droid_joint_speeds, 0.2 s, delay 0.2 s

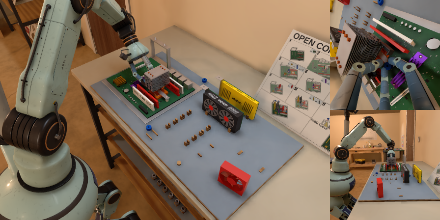R joints -33 31 96 -40 77 -36, 416 120 65, -1 -67 -74, -1 74 -67, 16, tips 0 -13 147, 16 8 150, -15 7 150. Torso joints 208. Base. Camera -37 -581 726, 42 56 -71, 78 -63 -4

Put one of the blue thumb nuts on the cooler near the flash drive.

[0.00, 0.00, 0.00, 0.00, 0.00, 0.00, 0.99, 0.000, 0.000, 0.000, 0.000, 0.000, 0.000, 0.000, 0.000, 0.000, 0.000, 0.000, 0.000, 0.00]
